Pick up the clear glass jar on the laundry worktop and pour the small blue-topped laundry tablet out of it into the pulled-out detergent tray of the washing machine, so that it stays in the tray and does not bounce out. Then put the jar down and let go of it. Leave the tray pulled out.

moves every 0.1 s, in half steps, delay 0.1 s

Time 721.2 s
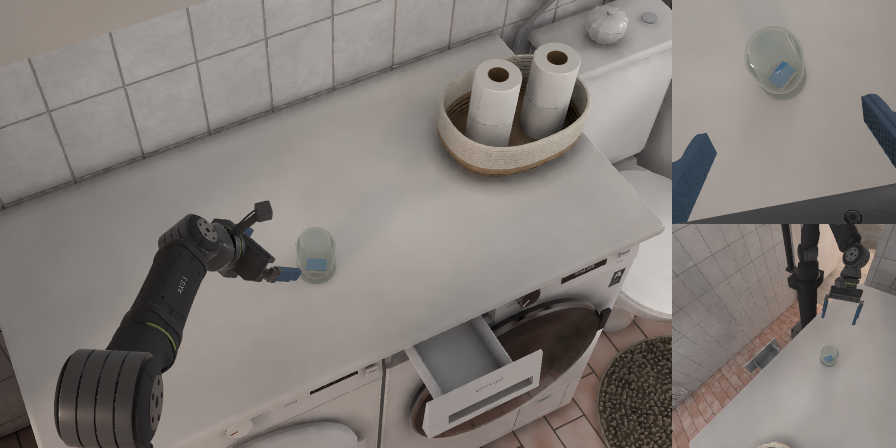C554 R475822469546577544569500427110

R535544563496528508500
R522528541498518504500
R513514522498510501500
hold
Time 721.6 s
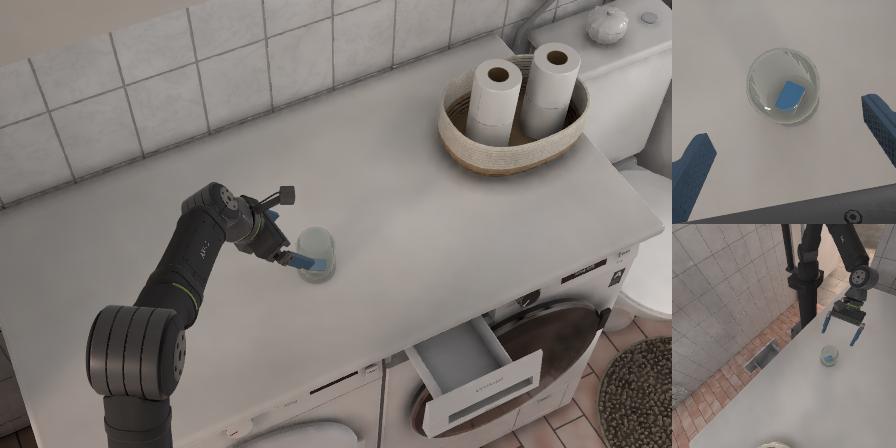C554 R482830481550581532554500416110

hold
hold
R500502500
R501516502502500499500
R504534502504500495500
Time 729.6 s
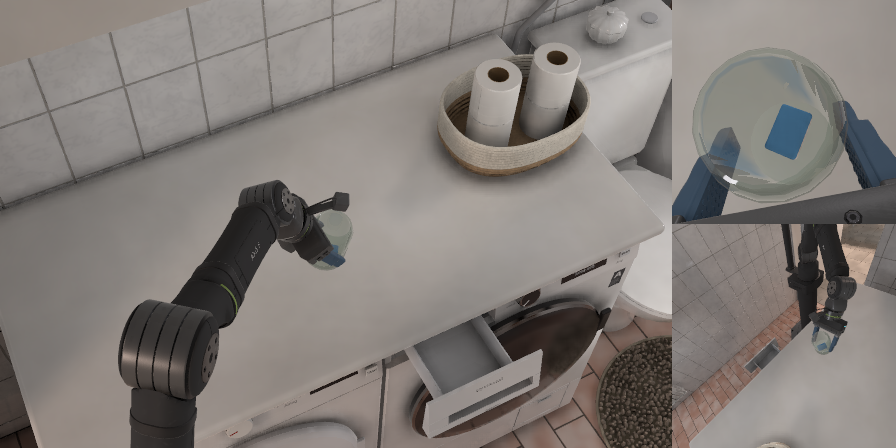C554 R499831479538588529546509412071

R544458442487504536500
R546476440487502536500
R548490439487502536500
R547510442485502535500
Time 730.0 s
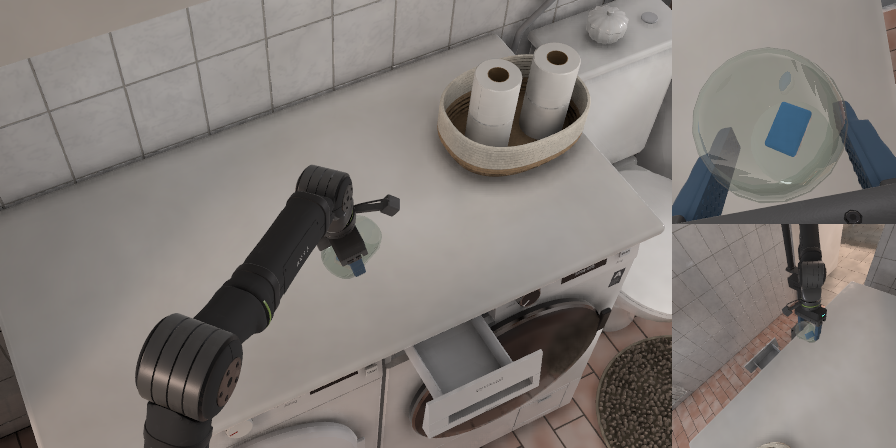C554 R508821467513597519541512410071

R549524441485502535500
R548538444487502536500
R546546448489502537500
R546554450489500537500
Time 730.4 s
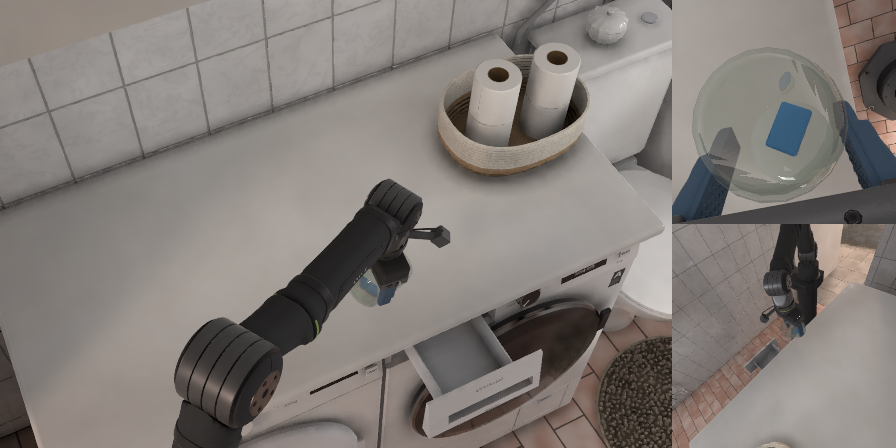C554 R518825454487599510536514408071

R541558454491500536500
R538562461494502536500
R535560466497504534500
R526548474500504527500
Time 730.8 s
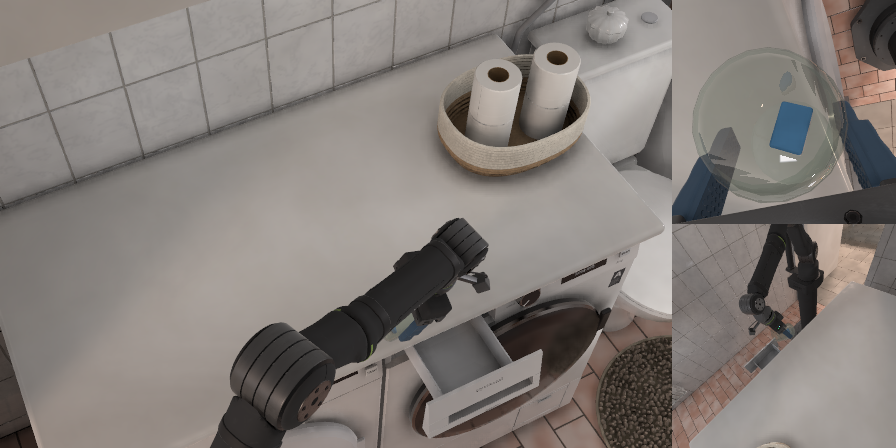C554 R527838445461592504532517407071

R516532484499502520500
R507514495
hold
R500498500
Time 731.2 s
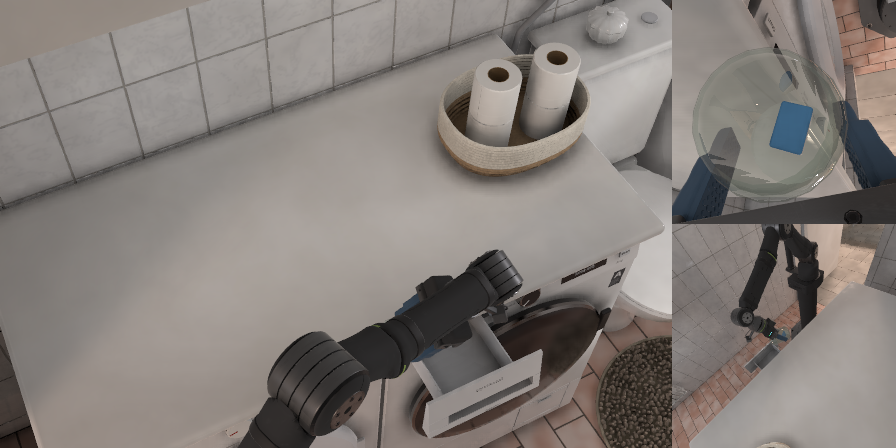C554 R531846441447585504527521406071

hold
R502500499501500502500
R505510497500502507500
R511524492502502516500
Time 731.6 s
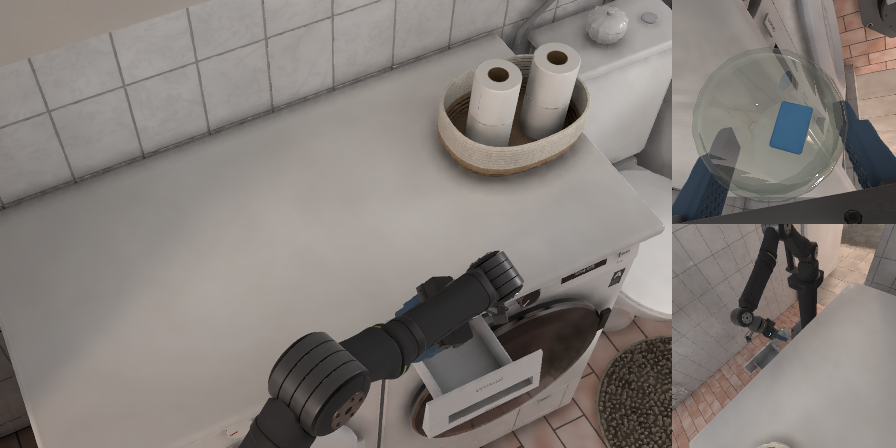C554 R531846441447585504527522406071

R518536487503504525500
R521540485505508531500
R520538486507510534500
R517534490510510535500
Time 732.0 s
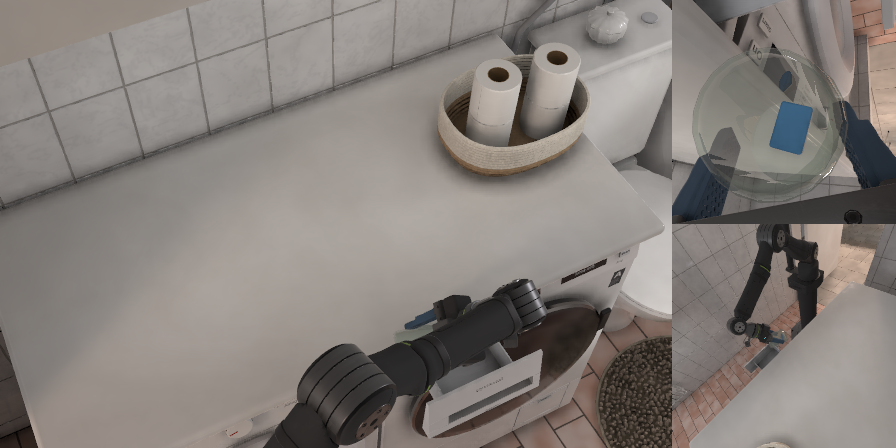C554 R535854438432573509518529406071

R515526497512510531500
R516520501512512531500
R514512502514514530500
R515510504515516528500
